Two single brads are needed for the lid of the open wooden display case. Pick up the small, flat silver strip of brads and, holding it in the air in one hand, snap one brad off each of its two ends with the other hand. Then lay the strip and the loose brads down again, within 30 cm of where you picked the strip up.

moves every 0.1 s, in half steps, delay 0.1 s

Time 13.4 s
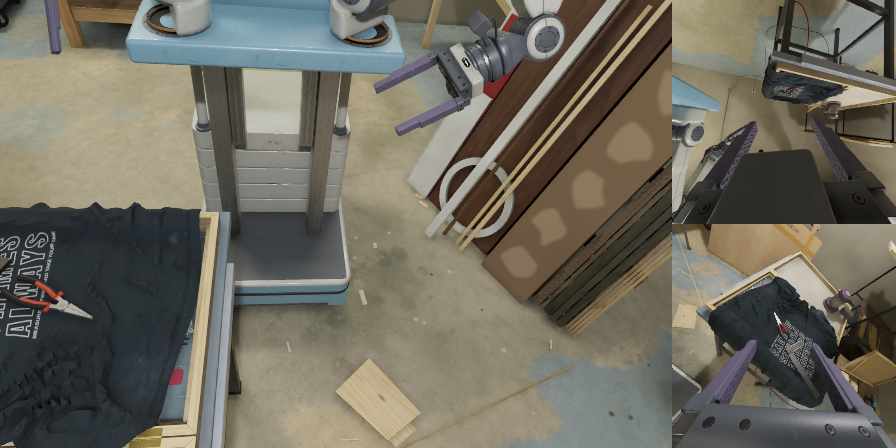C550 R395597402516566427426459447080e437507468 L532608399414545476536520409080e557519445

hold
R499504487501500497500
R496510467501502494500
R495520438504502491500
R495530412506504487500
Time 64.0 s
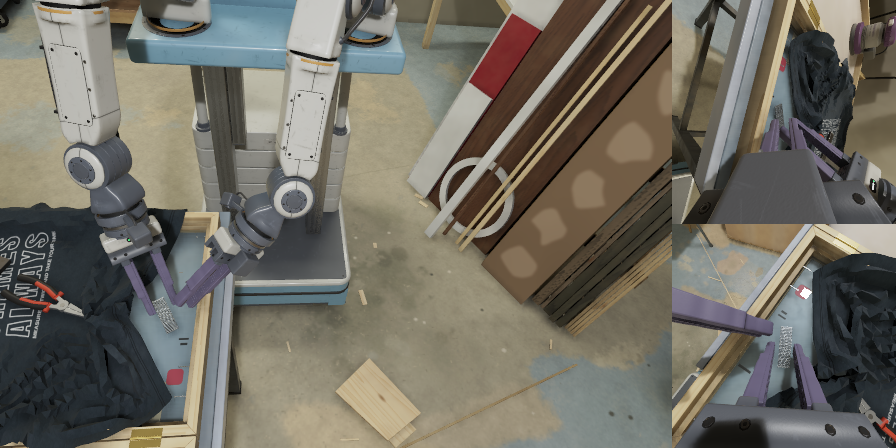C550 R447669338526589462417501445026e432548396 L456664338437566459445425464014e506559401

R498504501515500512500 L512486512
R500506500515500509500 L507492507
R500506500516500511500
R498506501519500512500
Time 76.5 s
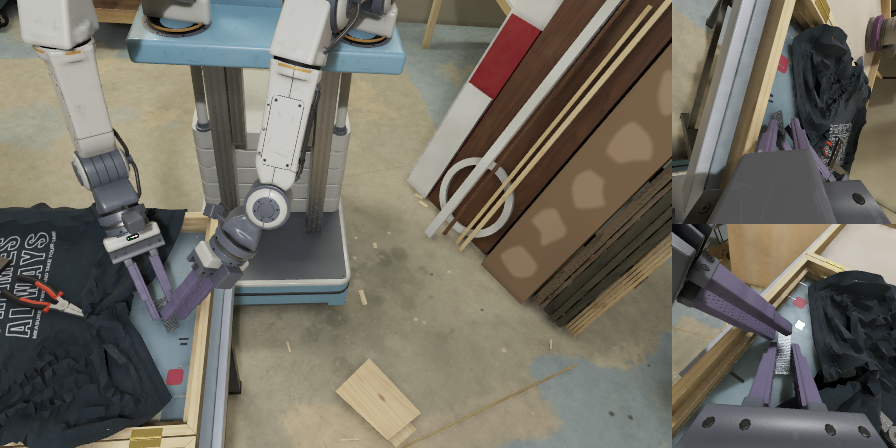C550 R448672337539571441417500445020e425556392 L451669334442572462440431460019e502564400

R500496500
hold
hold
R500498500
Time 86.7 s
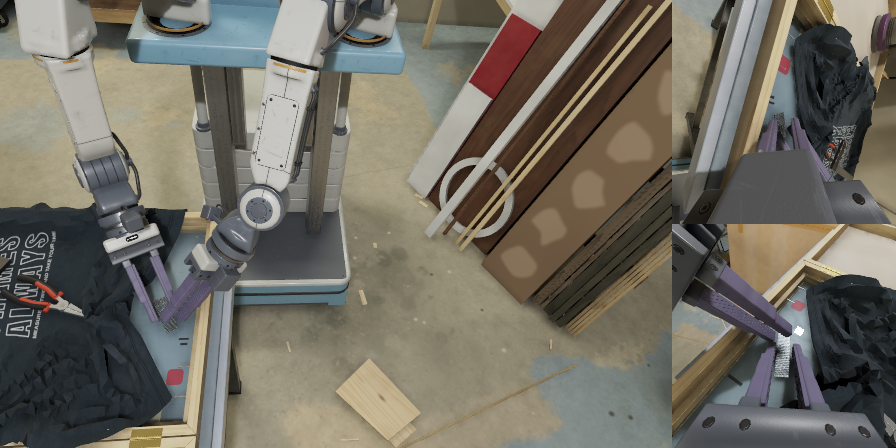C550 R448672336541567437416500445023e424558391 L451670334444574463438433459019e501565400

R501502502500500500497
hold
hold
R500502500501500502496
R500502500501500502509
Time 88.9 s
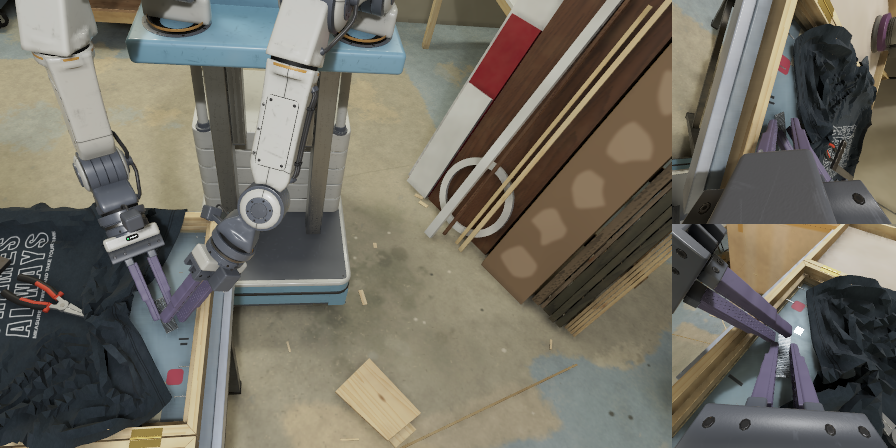C550 R448672336540567438416500445016e424558392 L451670334444574463438433459019e501565400

R500498500500500500497
hold
R500500500500500500497
hold
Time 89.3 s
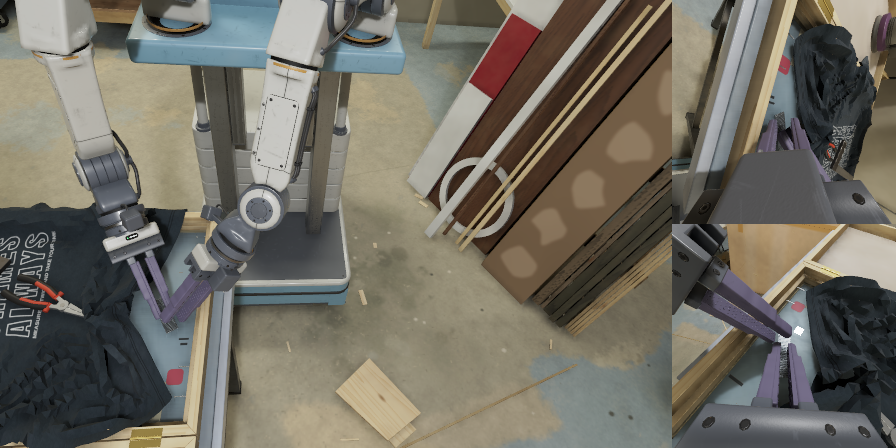C550 R448672336540567438416500445009e424557392 L451670334444574463438433459019e501565400

R500500500501500502522
R500500500507500503500
R500500500509500504500
R500500500508500505500
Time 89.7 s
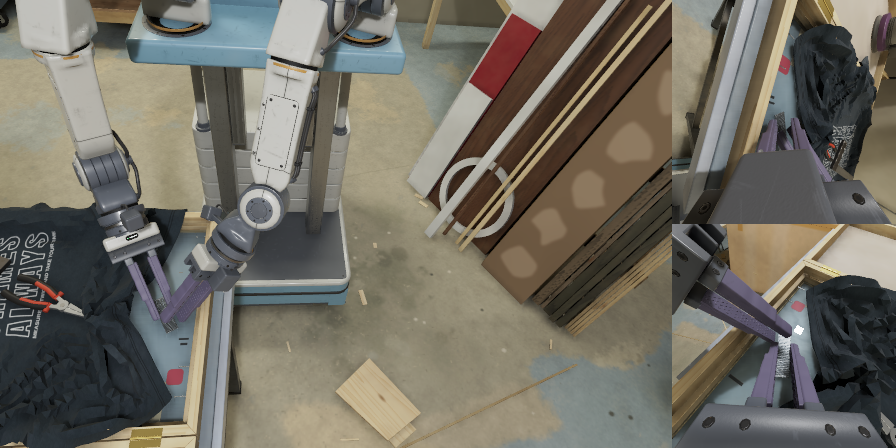C550 R448672336540568438416500445024e425557392 L451670334444574463438433459019e501565400

hold
R500502500
R502502499
R502504499
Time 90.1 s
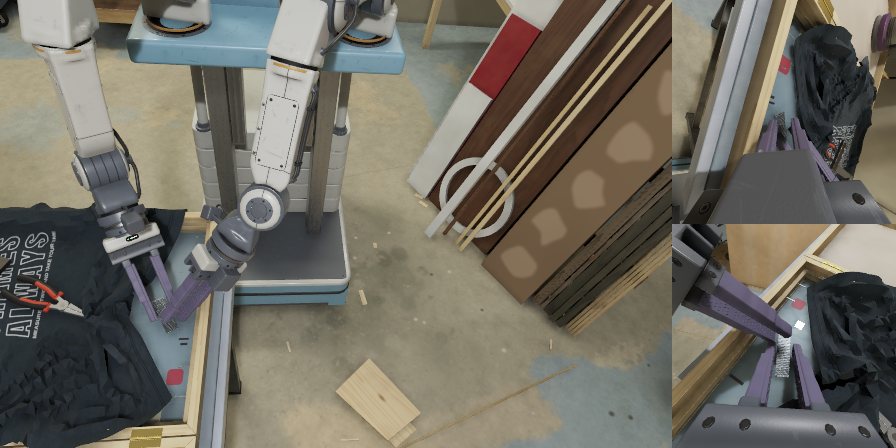C550 R448672336538571441416500445024e426556392 L451670334444574463438433459019e501565400

R501504502
R501504502
hold
hold
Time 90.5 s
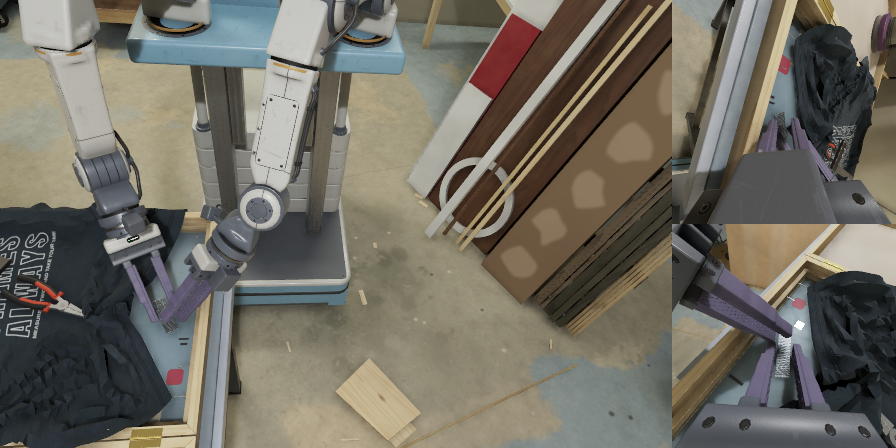C550 R448673336538571441416500445024e426556392 L451670334444574463438433459019e501565400

R500502500500500500497
hold
R500502500500500500497
hold
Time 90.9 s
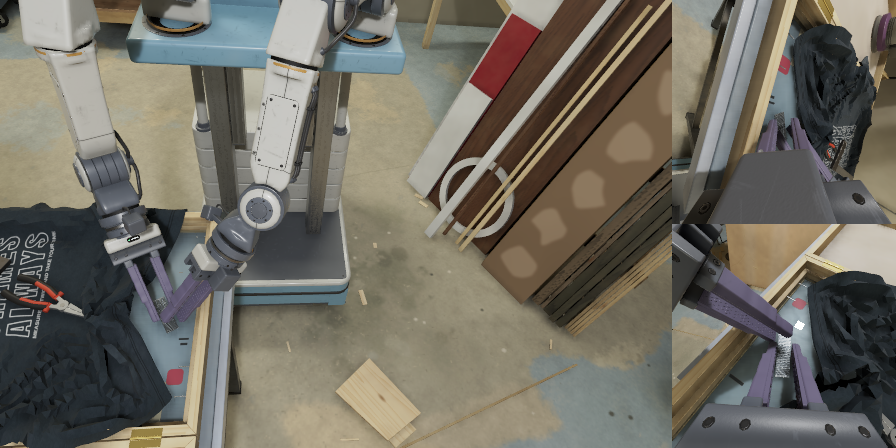C550 R448673336539571440416500445020e426556392 L451670334444574463438433459019e501565400

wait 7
R500500500
hold
hold
hold
R500498500
hold
hold
hold
R500502500500500500497
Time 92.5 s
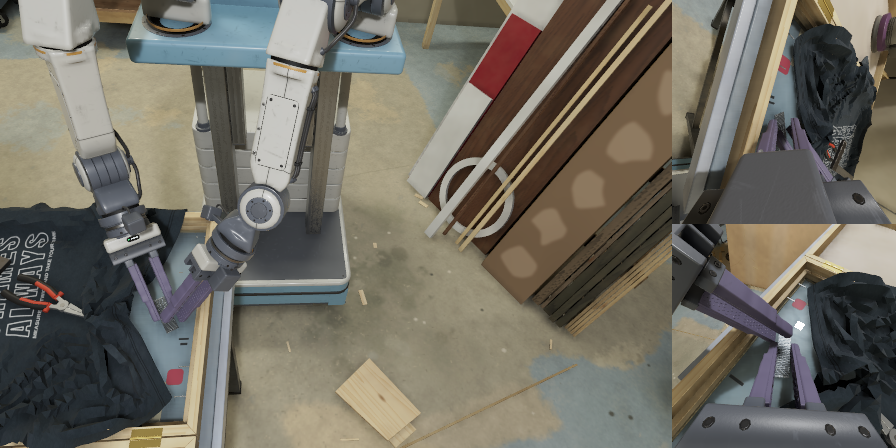C550 R448672336539571441416500445018e426556392 L451670334444574463438433459019e501565400

hold
R500500500500500500497
hold
R500500500502500499497
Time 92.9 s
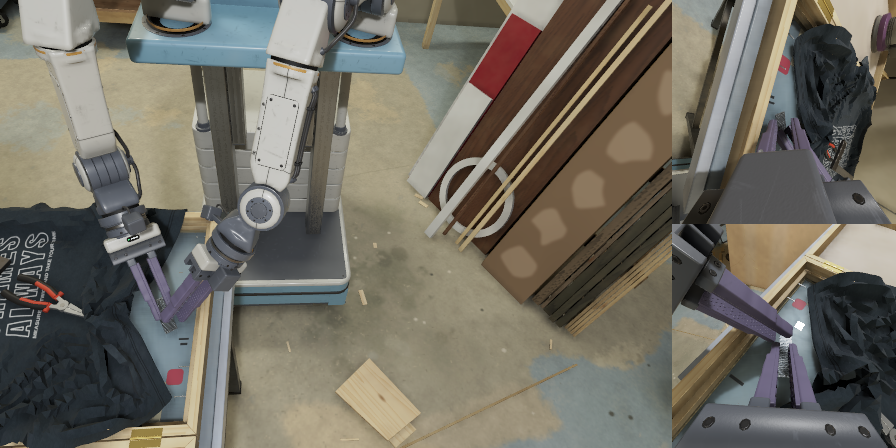C550 R448672336539570440416500445012e426556392 L451670334444574463438433459019e501565400

hold
R500500500500500500497
hold
hold
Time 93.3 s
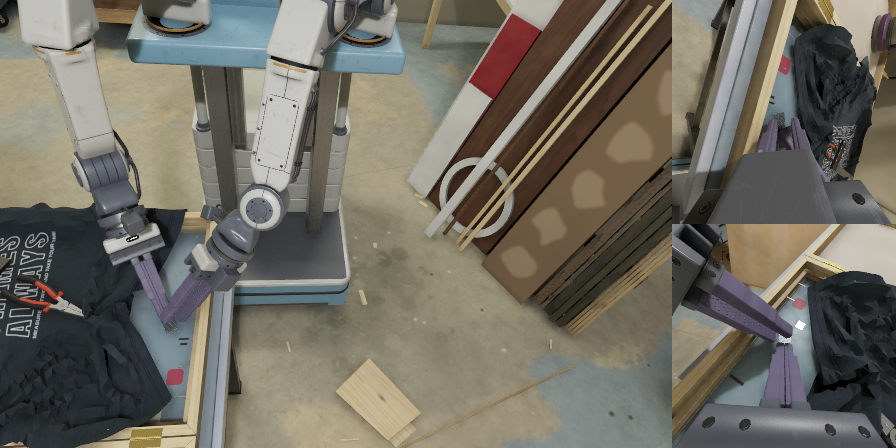C550 R448672336539571441416500445000e425556392 L451670334444574463438433459019e501565400

R500498500
R500496500500500500524
hold
hold
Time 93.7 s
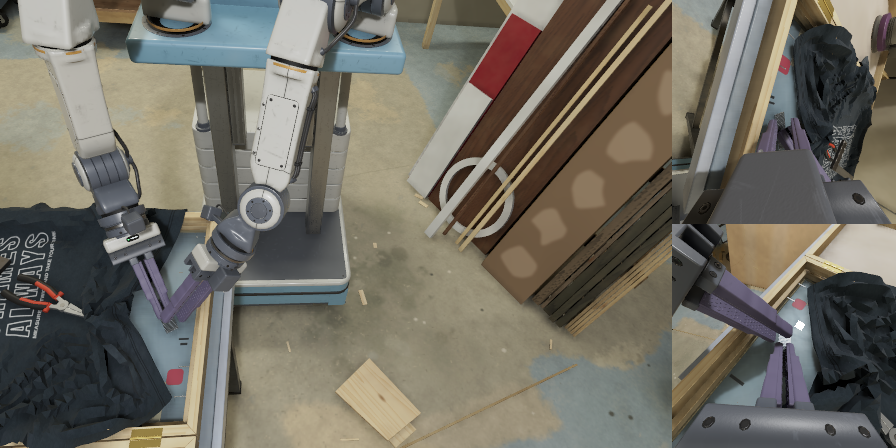C550 R448672336539571441416500445019e426556392 L451670334444574463438433459019e501565400

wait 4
R500502500
R500504500
R500506500
hold
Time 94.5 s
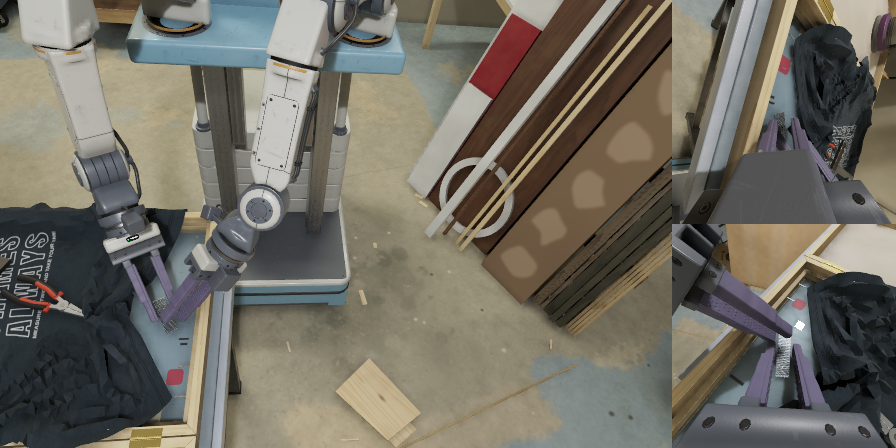C550 R448672336539571441416500445024e426556392 L451670334444574463438433459019e501565400

R500504500
hold
R500502500500498500495
hold
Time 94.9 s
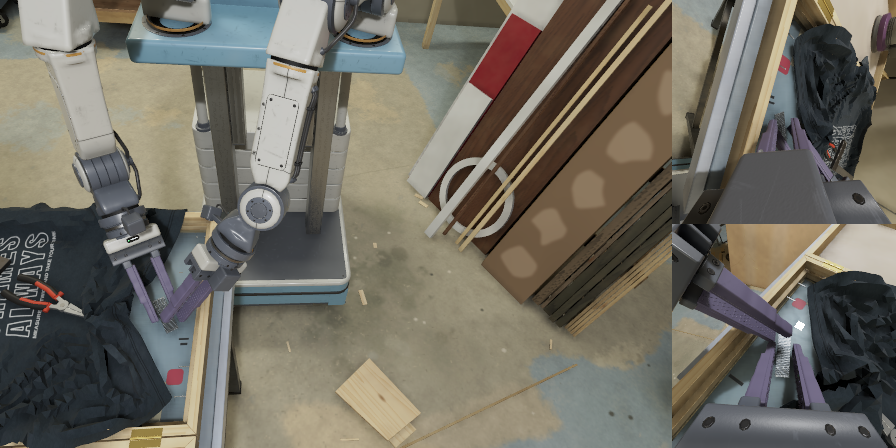C550 R448673336539570441416500445023e425556392 L451669334444574463438433459019e501565400

hold
R499502503500500500497
hold
R499502503503500501496
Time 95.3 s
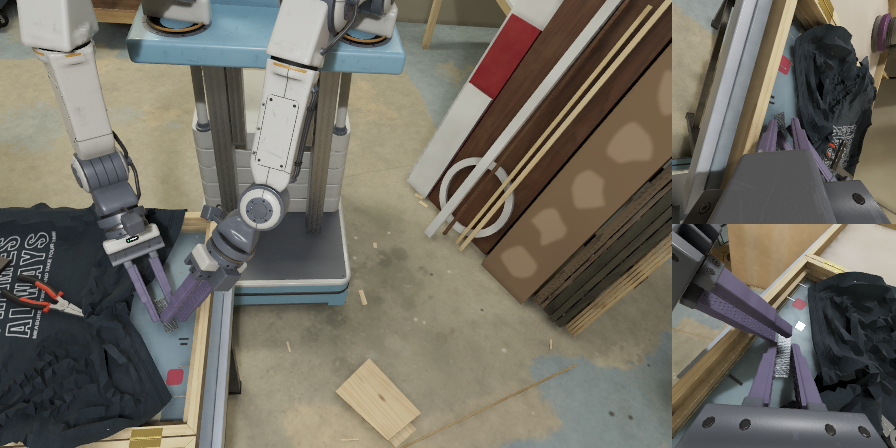C550 R448673336539570441417500445020e425557392 L451670334444574463438433459019e501565400

R500502500503500501509
hold
R500502500500500500500
hold
hold
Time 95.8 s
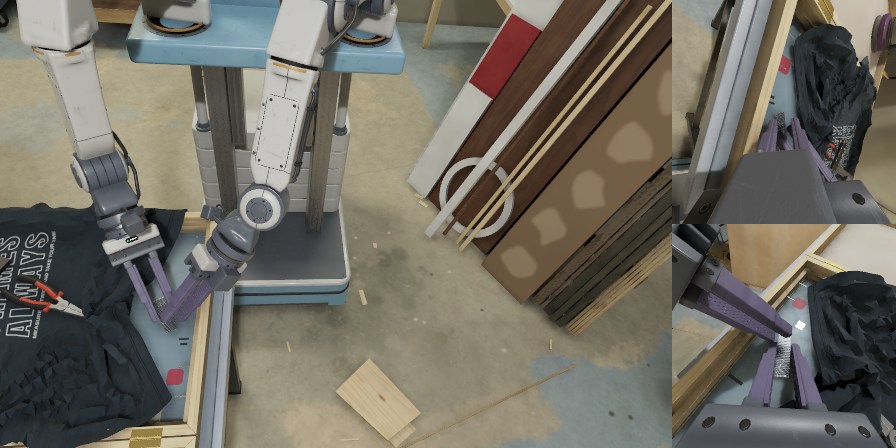C550 R448673336539571441417500445020e425556392 L451670334444574463438433459019e501565400

hold
R501486502
R500474500 L497500499
R502466499 L491500494
R500472500 L485502491500500500480
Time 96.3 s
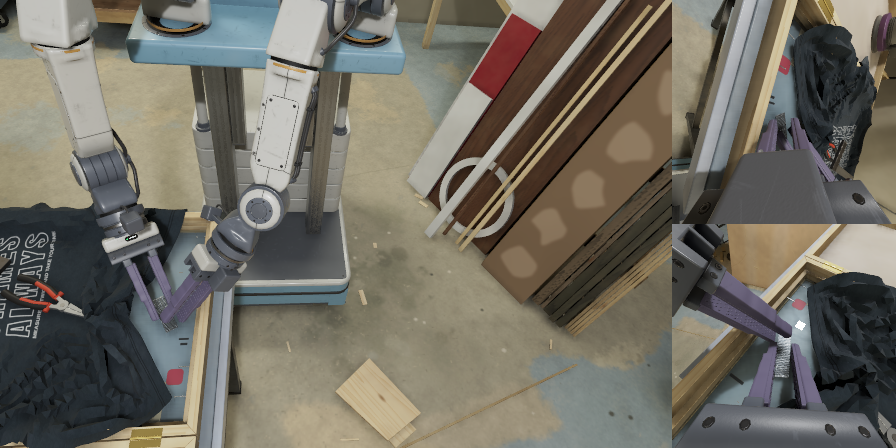C550 R448671336539571441417500445019e425555393 L451670334444574463438433459019e501565400

R500484500 L488502491
hold
hold
hold
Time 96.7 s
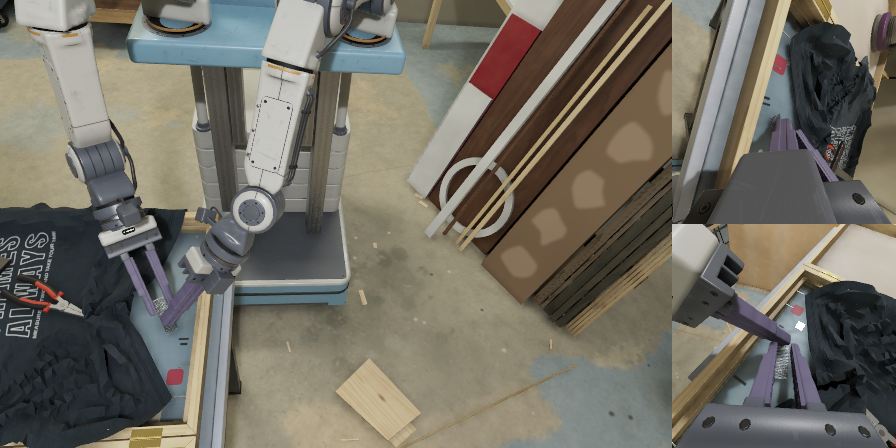C550 R448667336539571441417500445019e425552394 L449670332444574463438433459000e500566400

R498502504500500500506 L506494501
R495506510 L510486505
R490512518499500498500 L519478507
R486514523 L520474509
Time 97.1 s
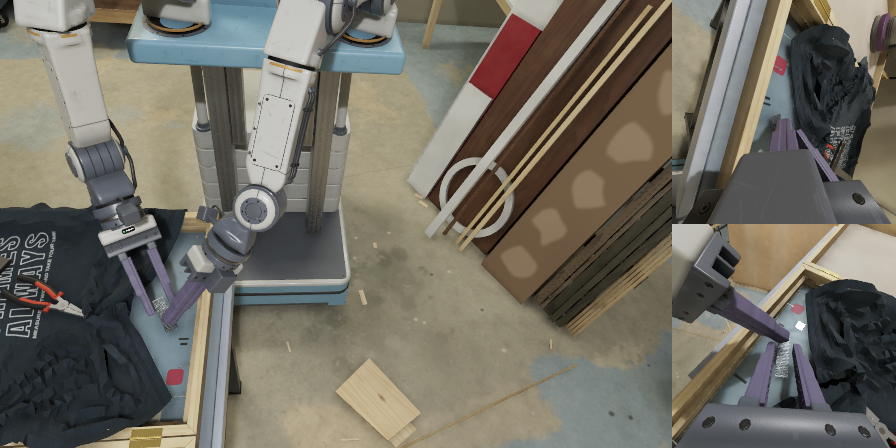C550 R448668337539571441417500445025e425552394 L450669333444574463438433459000e501565400

R484516524 L520476509
R486516523497500499500 L516480507496506498500
R489516516 L512486504476534484500
R493516511 L507494503452564468500
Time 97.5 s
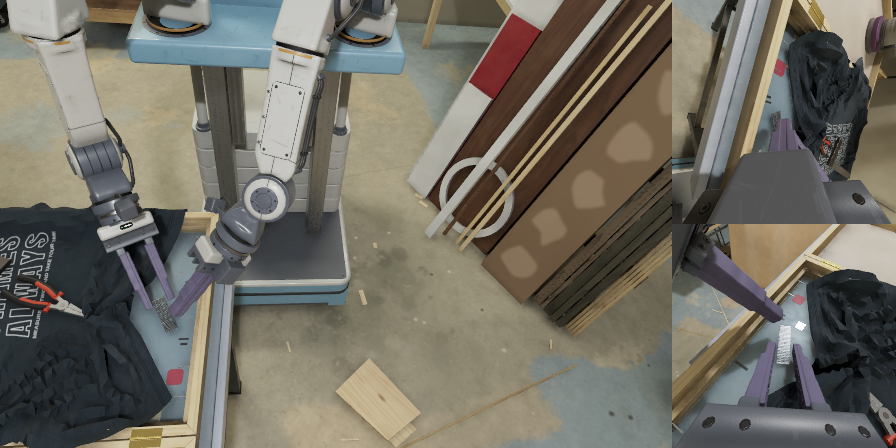C550 R445671341540570440417500445025e422554394 L454665334444574463436433462000e503560401

R496512505 L503498501433588456500
R499508503 L500500500426598452500
L500500500423600451500
R500502500 L500500500423602451500
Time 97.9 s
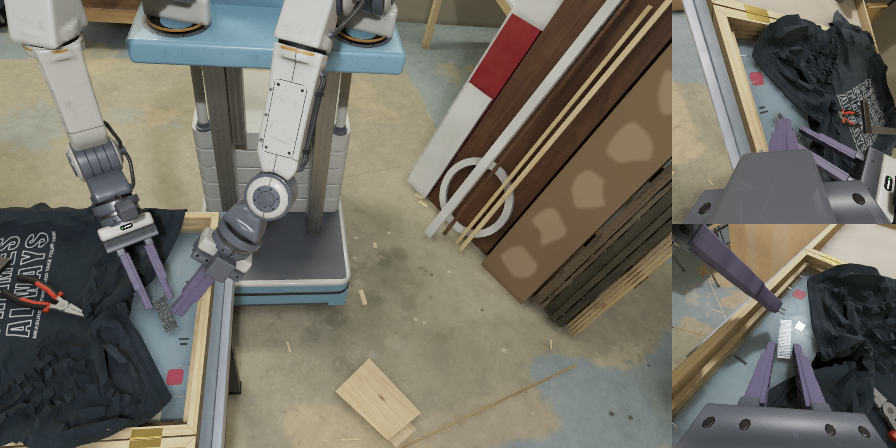C550 R444673342540569440417500445025e421556393 L454664334444574463417449522000e503560401

L500500500423602451500
R500502500500500500494 L500500500424602448500
L500500500422600449500
L500500500429596452510
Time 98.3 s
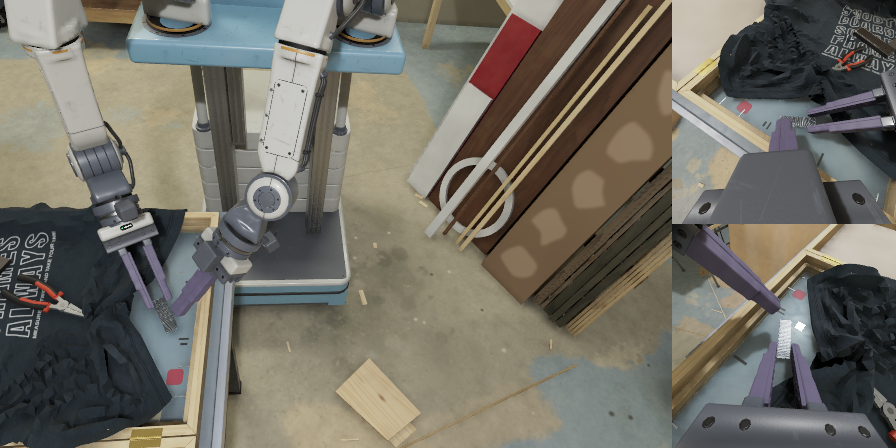C550 R444673342540569440417500445020e421556393 L454664334444574463441495581000e503560401

L499502503454570463506
L498502504481538472508
R502502503 L495506508503514477500
R502502508 L494506509513504476506
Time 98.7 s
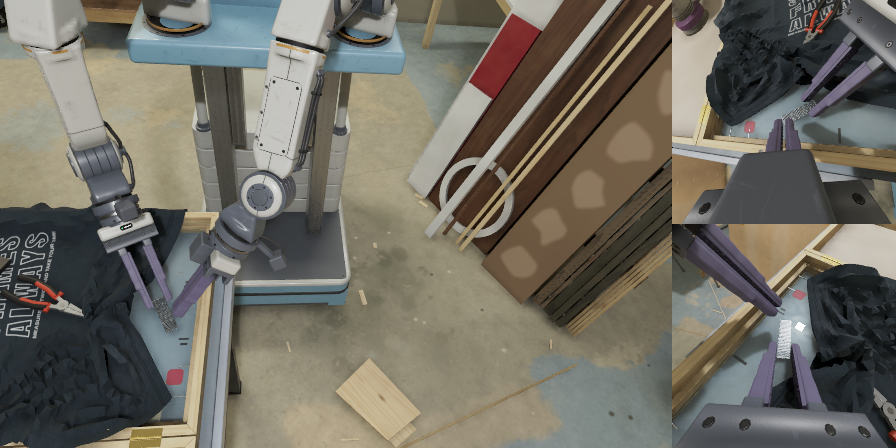C550 R444673342540569440417500445020e421556393 L454665335447577466477526594006e503560402

R503502512 L494508509518500472500
R505502516 L495508508520500471504
R506502517 L498508508519500470500
R506502517 L499508510521500469504
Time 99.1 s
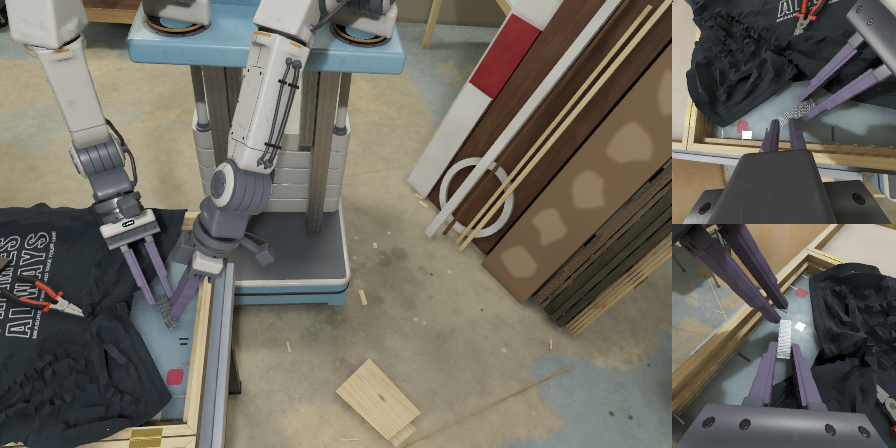C550 R445673344540569440417500445020e421556393 L452666336459587475482519596013e499560403

R504502518 L499506510521498469500
R504502518 L499508510521498469503
R505502520 L501506509521498469500
R507502519 L499506510521500469504
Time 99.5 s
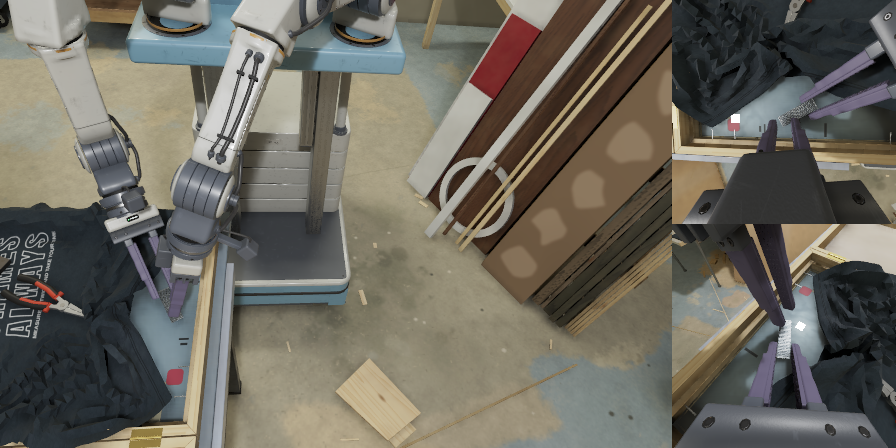C550 R446673347540569440417500445020e421556393 L452667338475596486485511598020e494565403

R507502519 L499506510519500470500
R506502517 L496506509517500471500
R505502516 L498504508516500476500
R503502512 L498502508512506481500
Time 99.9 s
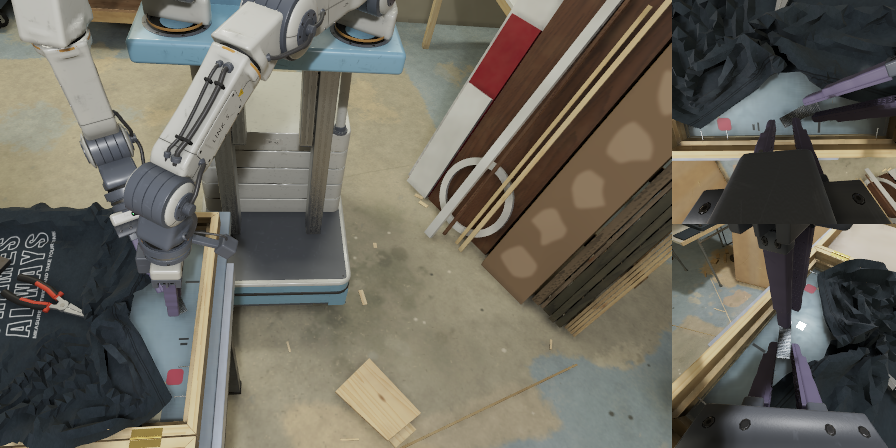C550 R447673350540569440417500445020e422555393 L451668339492600497486502599024e489577402

L500500504507542489500
L499500503502582496500
L500500500500612500500
L500500500498624501500
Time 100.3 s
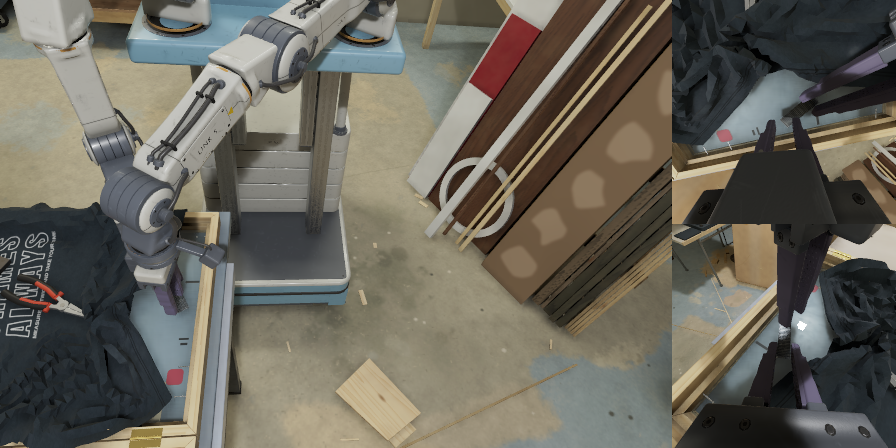C550 R447673351540569440417500445020e422555393 L451668340499600502514498599024e486590402

L500498500499628503500
L500500500499622503500
L498502504499586503500
L496506509498546501500
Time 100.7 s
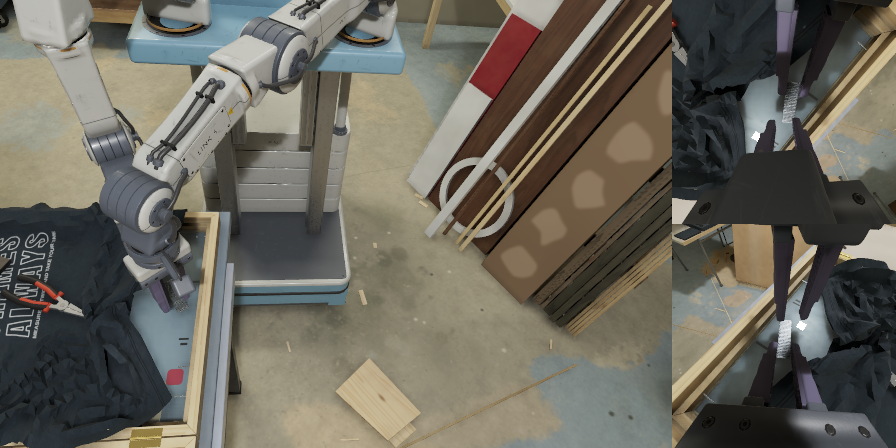C550 R447673351540569440417500445020e422555393 L451668340499600502576499565024e486591403

L495510515
L495514522
L494516525
L494516525
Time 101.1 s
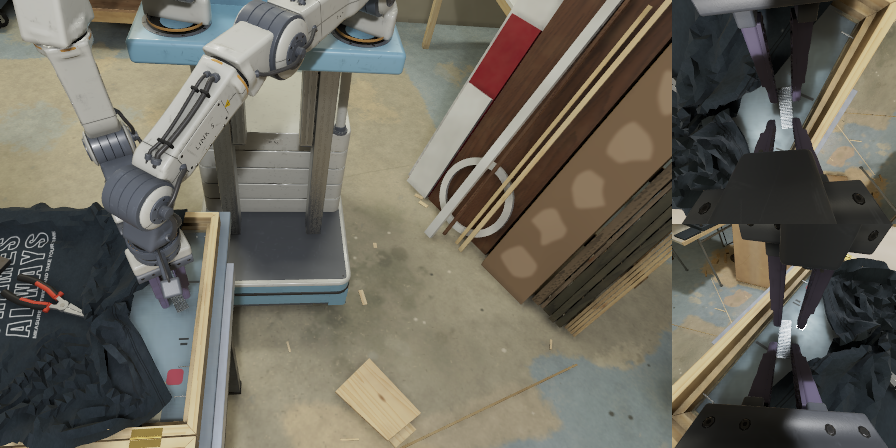C550 R447673351540569440417500445020e422555393 L450670343499600501584500555024e486585403

L496514524
L497510518
L497506511
hold
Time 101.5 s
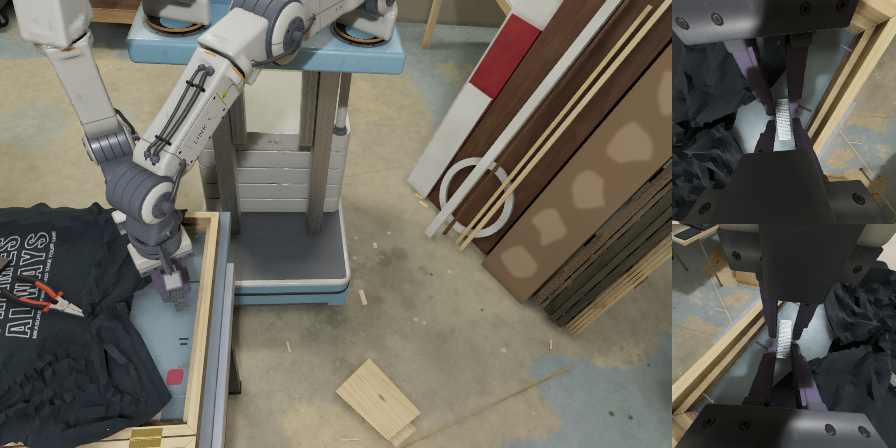C550 R447673351540569440417500445020e422555393 L450672347499600501584500555024e484580404

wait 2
L498504501
L497506502
L497506502
L497506499
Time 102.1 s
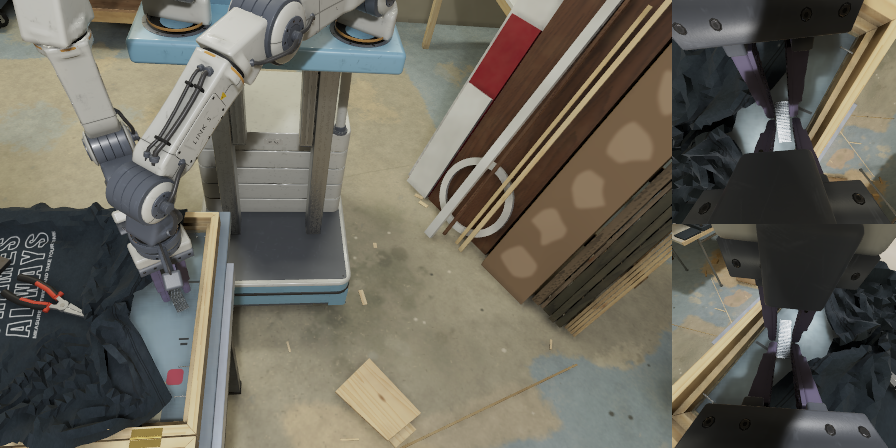C550 R447673351540569440417500445020e422555393 L449673347499600501584500555024e484580404

hold
L500504500
hold
R500500500
hold
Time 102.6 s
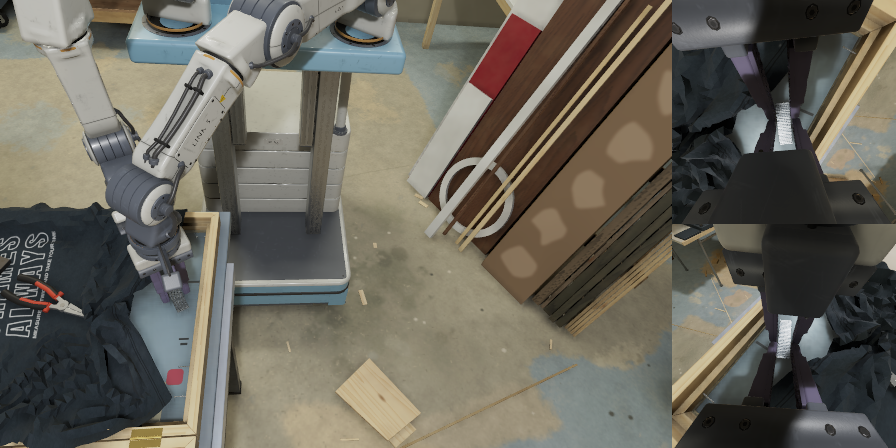C550 R447673351540569440417500445020e422555393 L449674347499600501584500555024e484581404

hold
hold
R500498500
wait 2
R500498500
hold
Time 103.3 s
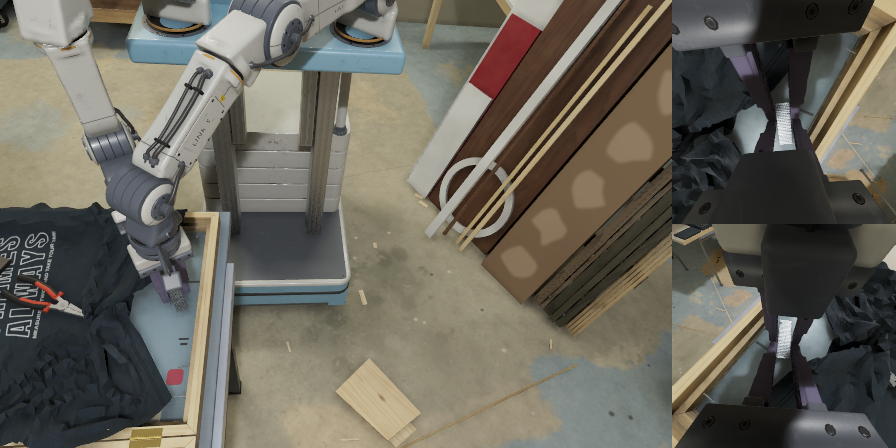C550 R447672351540569440417500445020e422555393 L449674347499600501584500555024e484581404

R500498500
R500498500
hold
R500498500
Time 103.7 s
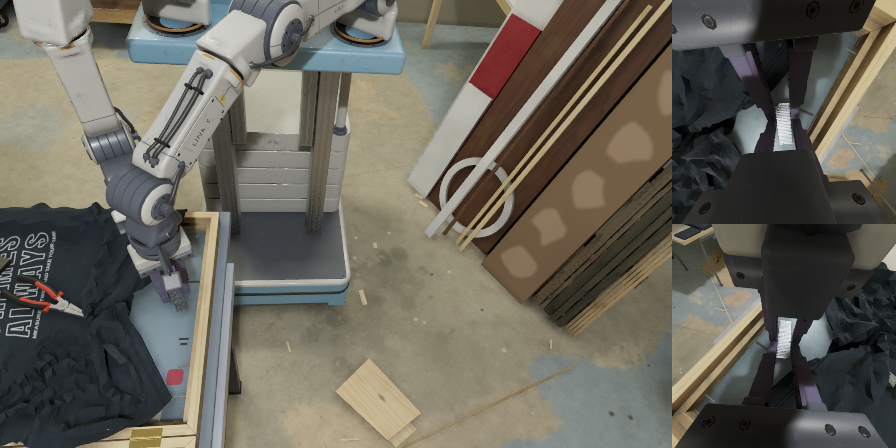C550 R447672351540569440417500445020e422555393 L449674347499600501584500555024e484581404

R500498500
hold
R500498500
hold
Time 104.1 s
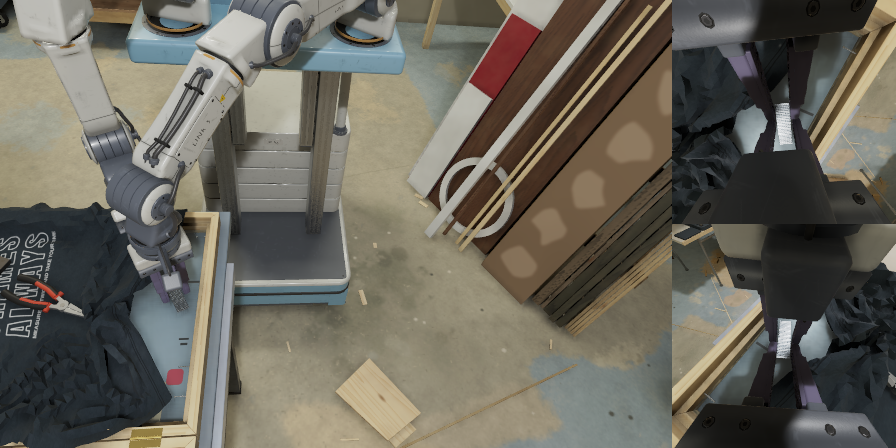C550 R447672351540569440417500445020e422554393 L449674347499600501584500555024e484581404

R500498500
R500498500
hold
R500498500
